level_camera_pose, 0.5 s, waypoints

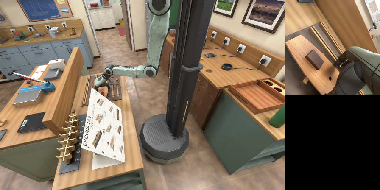R -428 765 932, -6 94 33, -98 0 -20, 61, tips 19 1 149, 19 110 151, 8 52 86, -13 48 76. Base. Camera 796, -5 68 73, 100 7 0
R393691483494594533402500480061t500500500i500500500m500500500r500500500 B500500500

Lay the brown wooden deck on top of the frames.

R393681483493594533402500480046t500510501i501491501m500500492r500501494
